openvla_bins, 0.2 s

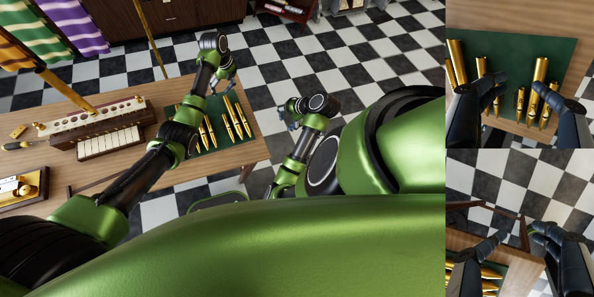R 292 -120 780, 6 30 95, 66 70 -26, 39, tips 0 -29 145, 12 28 146, -12 27 146. L -9 -268 791, -20 43 88, 93 -20 31, 39, tips 0 29 145, 12 -27 147, -12 -27 146. Base. Head -16 68. Camera 751, 0 -37 -93

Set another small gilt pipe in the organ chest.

132 128 130 128 127 128 79 128 128 128 128 128 128 128 128 128 132 127 129 128 127 128 78 128 128 128 128 128 128 128 128 128 129 104 128 128 128
